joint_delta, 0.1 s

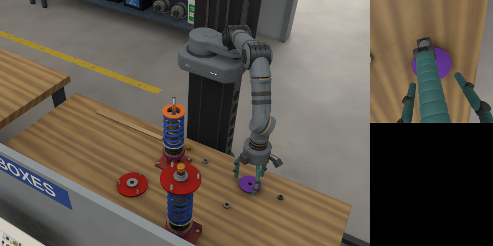R joints -86 49 68 77 -10 40 81, 425 423 34, 0 1 -100, -81 -58 0, 104. Torso joints 766. Base. Camera 1411 663 1159, -67 -37 -65, -50 87 2

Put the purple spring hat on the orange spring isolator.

R501499519494505482504479 B500500500
